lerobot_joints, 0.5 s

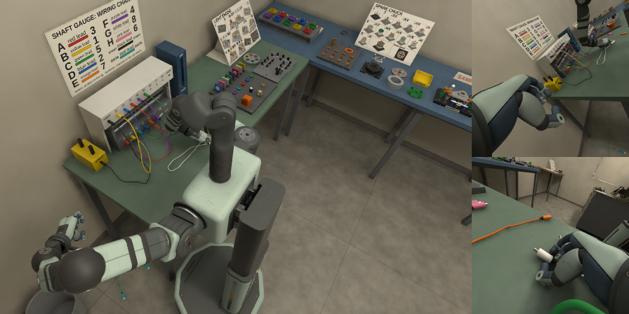R joints 96 6 -8 76 38 -51 159, 384 -438 858, -1 -53 -85, -100 1 0, 14, tips 14 21 90, 14 58 91, 6 37 62, -8 34 55. L joints 170 44 -38 118 -38 -36 -70, 393 302 1102, 5 -41 -91, -67 66 -34, 14, tips 14 -21 90, 14 -58 91, 6 -37 62, -8 -34 55. Torso joints 807. Base. Camera -202 490 2106, 24 -57 -79, -87 -49 8
{"right_j1.pos": 96.5, "right_j2.pos": 5.5, "right_j3.pos": -8.4, "right_j4.pos": 76.0, "right_j5.pos": 38.0, "right_j6.pos": -51.2, "right_j7.pos": 159.2, "right_grip.pos": 18, "right_thumb_x.pos": 14.4, "right_thumb_y.pos": 20.8, "right_thumb_z.pos": 90.3, "right_index_x.pos": 14.1, "right_index_y.pos": 58.1, "right_index_z.pos": 91.3, "right_middle_x.pos": 5.6, "right_middle_y.pos": 37.0, "right_middle_z.pos": 61.9, "right_ring_x.pos": -8.2, "right_ring_y.pos": 33.6, "right_ring_z.pos": 55.2, "left_j1.pos": 169.6, "left_j2.pos": 44.5, "left_j3.pos": -37.8, "left_j4.pos": 118.5, "left_j5.pos": -37.6, "left_j6.pos": -35.9, "left_j7.pos": -70.1, "left_grip.pos": 17, "left_thumb_x.pos": 13.8, "left_thumb_y.pos": -21.2, "left_thumb_z.pos": 90.2, "left_index_x.pos": 14.1, "left_index_y.pos": -57.6, "left_index_z.pos": 91.5, "left_middle_x.pos": 5.6, "left_middle_y.pos": -37.0, "left_middle_z.pos": 61.9, "left_ring_x.pos": -8.4, "left_ring_y.pos": -33.6, "left_ring_z.pos": 55.5, "t1.pos": 807.4, "forward.pos": 0.0, "left.pos": 0.0, "turn_left.pos": 0.0}

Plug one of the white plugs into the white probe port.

{"right_j1.pos": 96.7, "right_j2.pos": 5.6, "right_j3.pos": -8.4, "right_j4.pos": 76.3, "right_j5.pos": 38.0, "right_j6.pos": -51.1, "right_j7.pos": 159.1, "right_grip.pos": 8, "right_thumb_x.pos": 14.5, "right_thumb_y.pos": 25.4, "right_thumb_z.pos": 90.3, "right_index_x.pos": 14.8, "right_index_y.pos": 52.0, "right_index_z.pos": 91.3, "right_middle_x.pos": 5.6, "right_middle_y.pos": 36.9, "right_middle_z.pos": 61.1, "right_ring_x.pos": -8.2, "right_ring_y.pos": 33.7, "right_ring_z.pos": 54.9, "left_j1.pos": 169.7, "left_j2.pos": 44.5, "left_j3.pos": -37.8, "left_j4.pos": 118.5, "left_j5.pos": -37.6, "left_j6.pos": -36.0, "left_j7.pos": -70.0, "left_grip.pos": 17, "left_thumb_x.pos": 13.9, "left_thumb_y.pos": -21.3, "left_thumb_z.pos": 90.3, "left_index_x.pos": 14.3, "left_index_y.pos": -58.3, "left_index_z.pos": 91.4, "left_middle_x.pos": 5.6, "left_middle_y.pos": -36.4, "left_middle_z.pos": 61.6, "left_ring_x.pos": -8.6, "left_ring_y.pos": -33.7, "left_ring_z.pos": 55.7, "t1.pos": 807.2, "forward.pos": 0.0, "left.pos": 0.0, "turn_left.pos": 0.0}
